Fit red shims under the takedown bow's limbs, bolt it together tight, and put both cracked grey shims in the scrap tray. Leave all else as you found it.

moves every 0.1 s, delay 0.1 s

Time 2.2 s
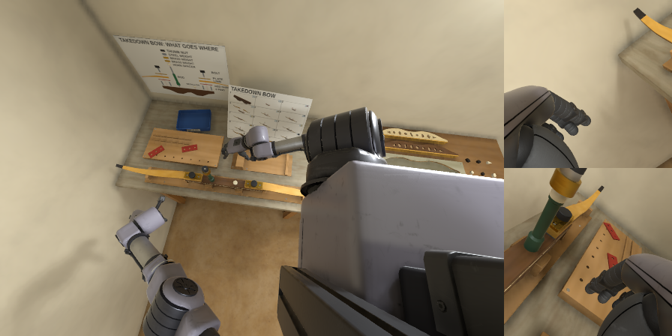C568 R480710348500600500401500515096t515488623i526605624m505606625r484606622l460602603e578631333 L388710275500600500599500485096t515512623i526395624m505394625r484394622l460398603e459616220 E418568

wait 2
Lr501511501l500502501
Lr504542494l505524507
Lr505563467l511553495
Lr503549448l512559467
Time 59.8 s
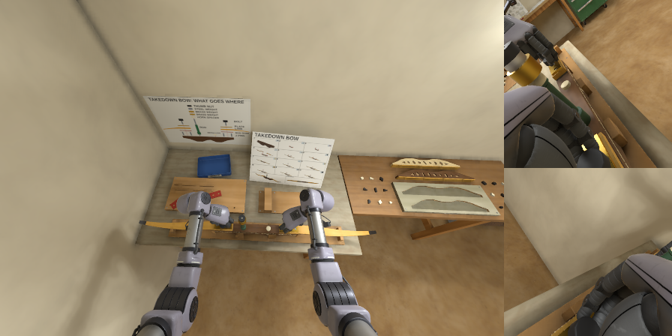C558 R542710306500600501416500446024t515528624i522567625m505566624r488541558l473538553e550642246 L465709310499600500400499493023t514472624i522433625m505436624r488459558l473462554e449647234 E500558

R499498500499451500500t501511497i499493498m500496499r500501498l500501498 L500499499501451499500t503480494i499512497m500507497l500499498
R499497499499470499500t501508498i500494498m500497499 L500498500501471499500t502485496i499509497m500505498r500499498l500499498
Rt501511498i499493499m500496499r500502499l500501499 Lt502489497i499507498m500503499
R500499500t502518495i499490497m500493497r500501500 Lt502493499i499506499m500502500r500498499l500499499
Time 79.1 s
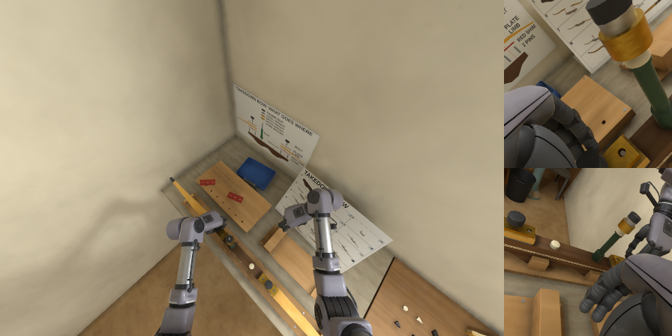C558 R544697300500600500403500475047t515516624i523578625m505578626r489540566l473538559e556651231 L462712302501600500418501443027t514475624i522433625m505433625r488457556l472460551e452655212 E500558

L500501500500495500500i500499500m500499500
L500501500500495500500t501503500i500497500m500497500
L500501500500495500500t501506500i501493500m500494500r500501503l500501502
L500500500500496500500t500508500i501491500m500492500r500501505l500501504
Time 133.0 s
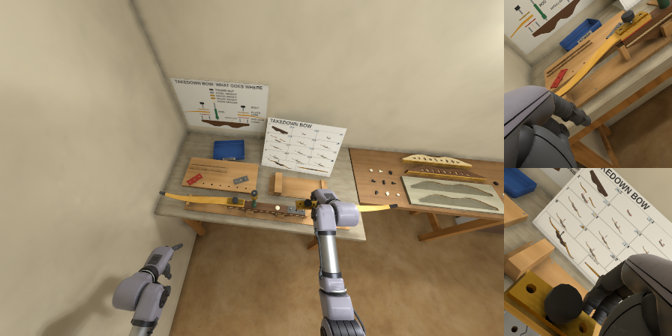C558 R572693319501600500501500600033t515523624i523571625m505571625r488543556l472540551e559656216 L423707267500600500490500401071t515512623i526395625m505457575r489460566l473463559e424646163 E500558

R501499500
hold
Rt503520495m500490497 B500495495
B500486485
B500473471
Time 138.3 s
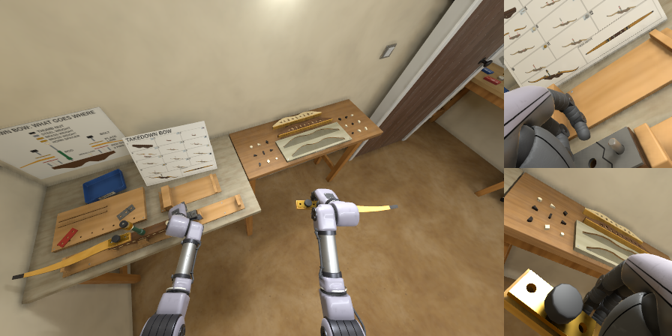C558 R570690322501600500499500600033t515523624i523570625m505570625r488543556l472540551e559653219 L420723318499600500552500414028t516483608i524424610m505457574r489460566l473462560e446653219 E500558

hold
hold
Lt500497500i500502500
Lt500493500i500505500
hold
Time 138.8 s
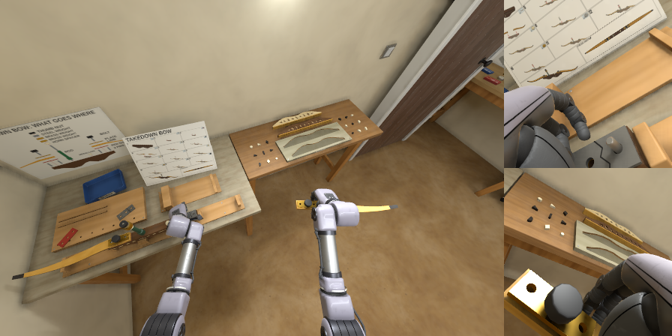C558 R570690322501600500499500600033t515523624i523570625m505570625r488543556l472540551e559653219 L420723318499600500552501414026t516482608i523425610m505457574r489460566l473462560e446653219 E500558

Li500505500
Lt500501500i500505500
Lt500503500i500505500
Lt500501500i500501500
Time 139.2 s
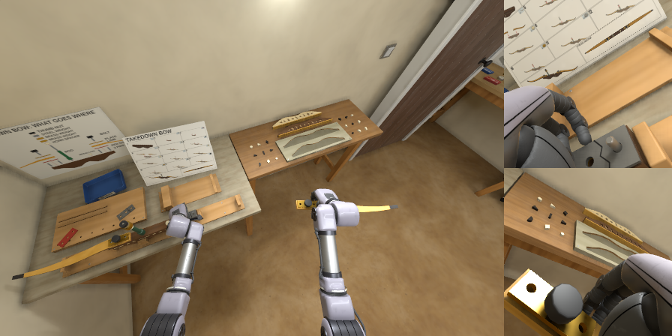C558 R570690322501600500499500600033t515523624i523570625m505570625r488543556l472540551e559653219 L420723318499600500552501414020t516479608i523431610m505457574r489460566l473462560e446653219 E500558

Lt500497499i500502498m500500498r500500498l500500498
Lt500496499i500503498m500500497r500500497
Lt500495499i499505498m500500497r500500497l500500497
Lm500500497r500500497
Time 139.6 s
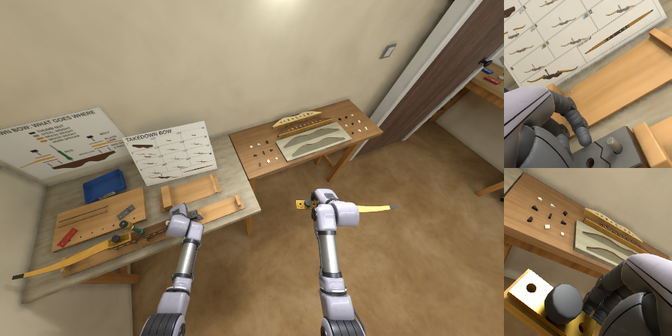C558 R570690322501600500499500600033t515523624i523570625m505570625r488543556l472540551e559653219 L420723318499600500552501414019t515478608i523431609m505457572r489460564l473462558e446653219 E500558

Lm500500497r500500497l500500498
Lm500500497r500500497l500500498
L500500500m500500497r500500497l500500498
L500497500
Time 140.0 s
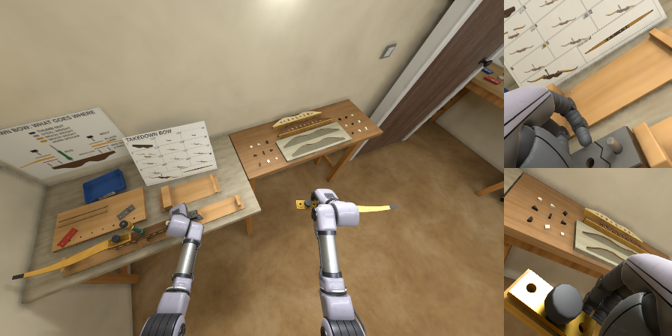C558 R570690322501600500499500600033t515523624i523570625m505570625r488543556l472540551e559653219 L420723318499600500552500414019t515478608i523431610m505457568r489460560l473462555e446653219 E500558

L500494500m500500497r500499498l500499498
L500489500
L500487500
L500491500t501496499m500499499r500499499l500499499
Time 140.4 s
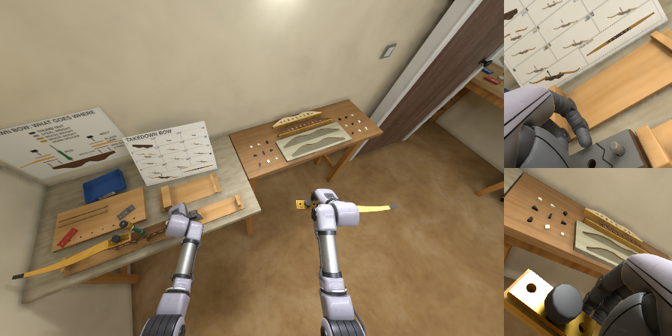C558 R570690322501600500499500600033t515523624i523570625m505570625r488543556l472540551e559653219 L420720318499600500552501414018t515477608i523433609m505456565r488459558l473462553e446653218 E500558

hold
hold
hold
L500494500
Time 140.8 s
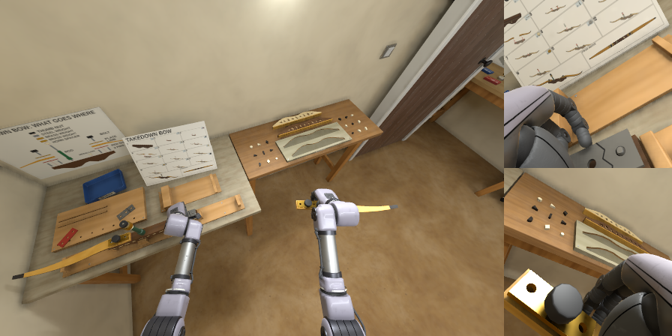C558 R570690322501600500499500600033t515523624i523570625m505570625r488543556l472540551e559653219 L420718318499600500552501414018t515477608i523432609m505456564r488458557l472461552e446653218 E500558

L500487500
L500482501500501500500
L498480503500502500500
L493475508500506500500
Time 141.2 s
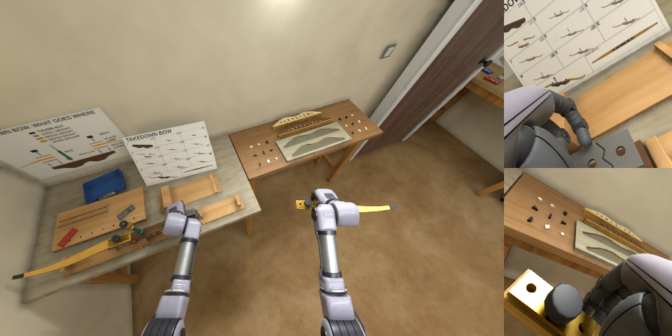C558 R570690322501600500499500600033t515523624i523570625m505570625r488543556l472540551e559653219 L420713318499600500551501414018t515477608i523432609m505456564r488458557l472461552e445653217 E500558

L487469513500511500500
L483466516500514500500
L484468516499514500500
L490479511500509499500
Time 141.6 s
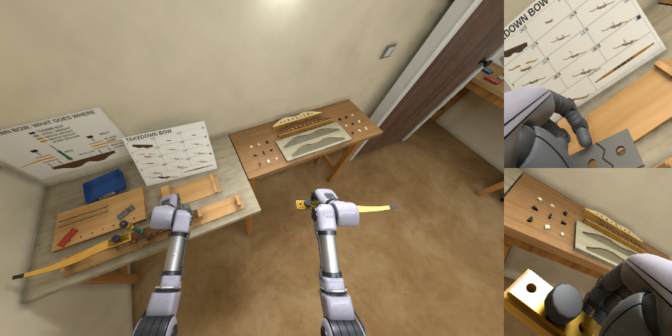C558 R570690322501600500499500600033t515523624i523570625m505570625r488543556l472540551e559653219 L414700323499600500536501407018t515477608i523432609m505456564r488458557l472461552e437652221 E500558

L497493504500503499500
hold
hold
B500501501
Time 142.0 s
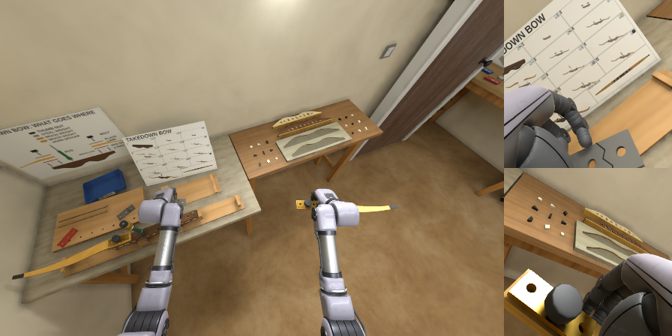C558 R570690322501600500499500600033t515523624i523570625m505570625r488543556l472540551e559653219 L413696325500600500531500405018t515477608i523432609m505456564r488458557l472461552e435651222 E500558

B503505504
Rt501519495 B508513509
B513523516
B518532523
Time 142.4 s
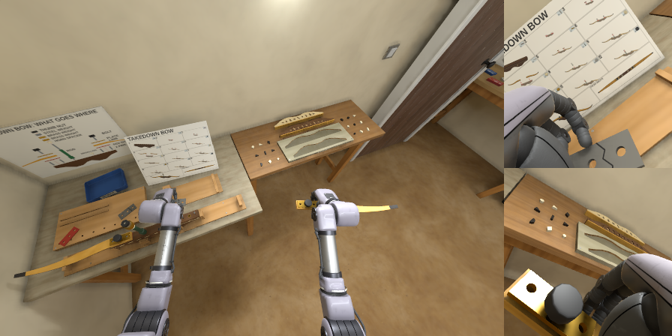C558 R567690324501600500498500600033t515523624i523570625m505570625r488543556l472540551e555653222 L409697325500600500532500405018t515477608i523432609m505456564r488458557l472461552e431651223 E500558

L498499500 B523540529
B527547534
B529553538
B531557541
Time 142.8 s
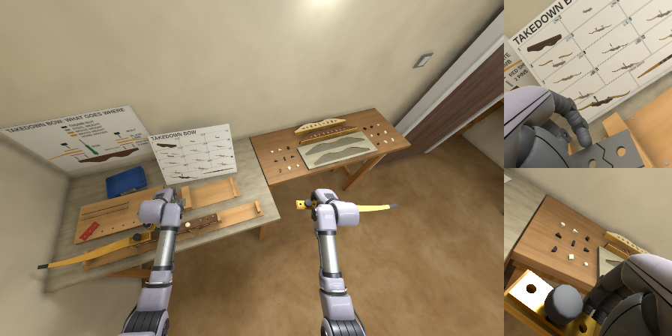C558 R561692328501600500497500600033t515523624i523570625m505570625r488543556l472540551e548655228 L404699328500600500533500406018t515477608i523432609m505456564r488458557l472461552e424654226 E500558

B532559542
B533559543
B533558542
B531556540
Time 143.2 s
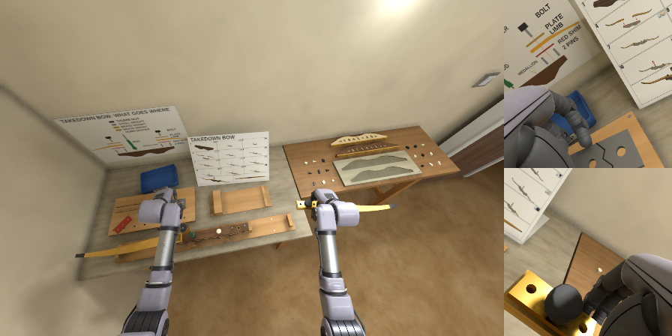C558 R559688334501600500497500600033t515523624i523570625m505570625r488543556l472540551e547652234 L402695333500600500533500406018t515477608i523432609m505456564r488458557l472461552e423650231 E500558

B529553538
B526547534
B523541530
B519533524
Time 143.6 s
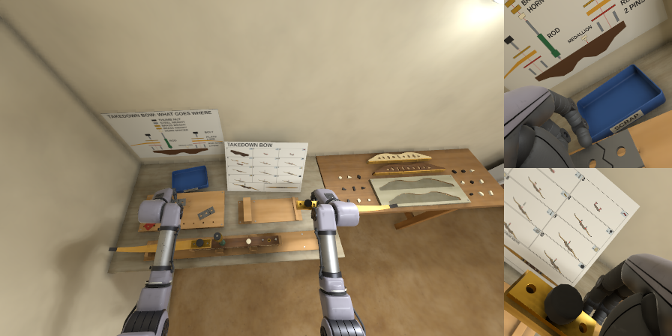C558 R562692326501600500497500600033t515523624i523570625m505570625r488543556l472540551e550656224 L404699326500600500533500405018t515477608i523432609m505456564r488458557l472461552e426654223 E500558

B514523517
B509514511
L502500500500500501500 B503506504
hold
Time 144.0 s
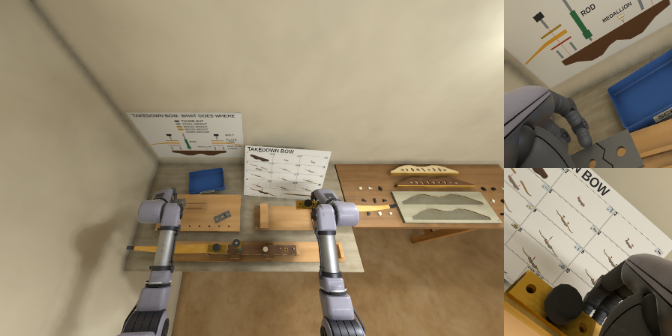C557 R569687322501600500500500600033t515523624i523570625m505570625r488543556l472540551e556651219 L411694327500600500530500405018t515477608i523432609m505456564r488458557l472461552e432649223 E500558

hold
hold
hold
hold
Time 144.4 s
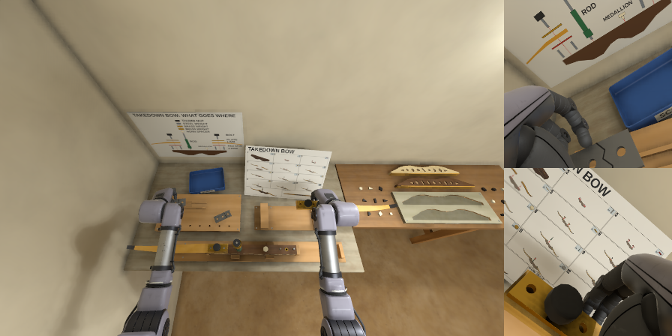C558 R572694325501600500500500600033t515523624i523570625m505570625r488543556l472540551e560657222 L414700329499600500530501405018t515477608i523432609m505456564r488458557l472461552e436655226 E500558

L501503499500499500500
L505518496500496500500
L509536491500492500500
L512545489500490500500
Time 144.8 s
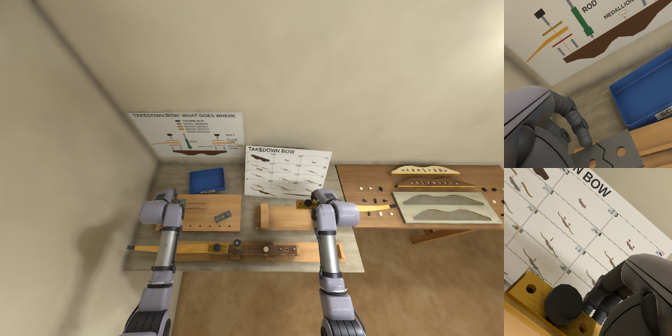C558 R572694325501600500500500600033t515523624i523570625m505570625r488543556l472540551e560657222 L415705328499600500534500406018t515477608i523432609m505456564r488458557l472461552e439656225 E500558

L512546489500489500500
L511544489500490500500
L510541490500491500500
Rt503519495 L507526493501494500500
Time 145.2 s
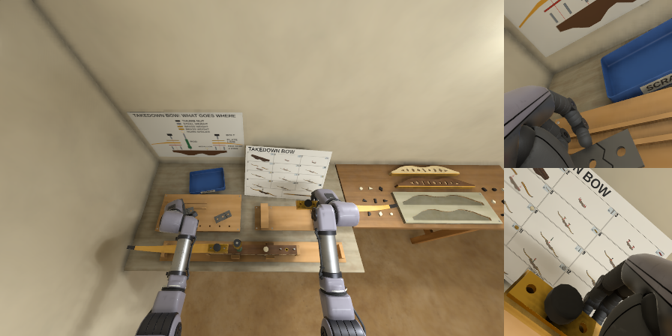C558 R572694325501600500500500600033t515523624i523570625m505570625r488543556l472540551e560657222 L420724323500600499548500412018t515477608i523432609m505456564r488458557l472461552e445657225 E500558

L503509498
hold
hold
hold
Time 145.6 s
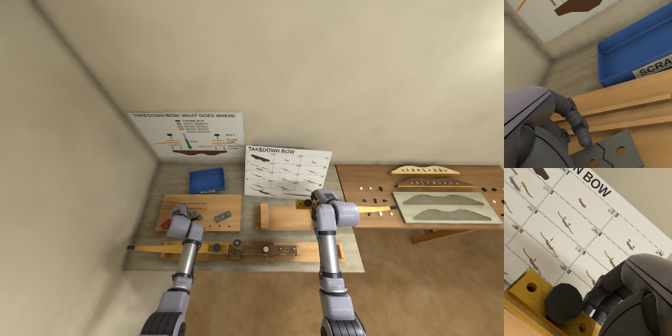C558 R572694325501600500500500600033t516523624i523571625m505570625r488543556l472540551e560657222 L421729322500600500551501414018t515477608i523432609m505456564r488458557l472461552e446657224 E500558

L500500500
hold
L501500500
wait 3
L500511500
L500521500
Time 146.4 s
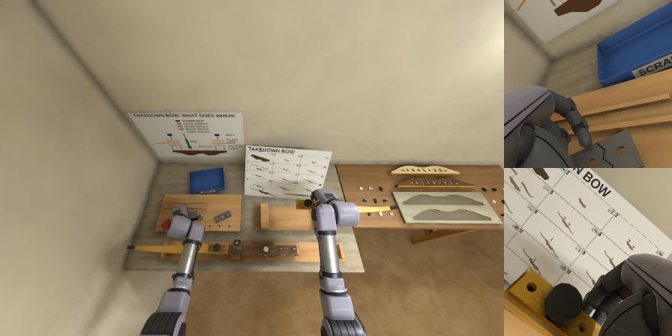C558 R572694325501600500500500600033t516523624i523571625m505570625r488543556l472540551e560657222 L422729322500600501551501414018t515477608i523432609m505456564r488458557l472461552e446656225 E500558

L500522500
L500517501
L500512501
L500509500i500503500
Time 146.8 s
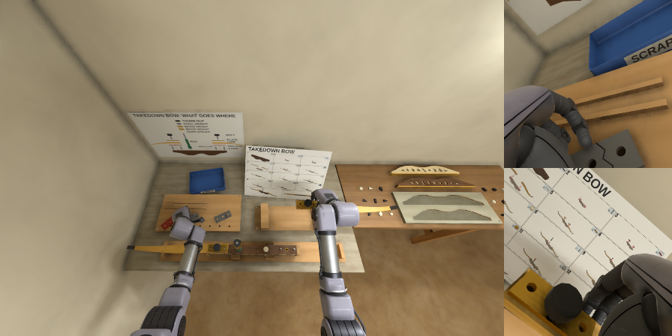C558 R572694325501600500500500600033t516523624i523571625m505570625r488543556l472540551e560657222 L422738322500600500551500414018t515477608i523432609m505456564r488458557l472461552e446655229 E500558

Rt501520495 L500504500500500499500t500499500i500501500
Lt500501500i500500499
Li500499500
Lt500502500
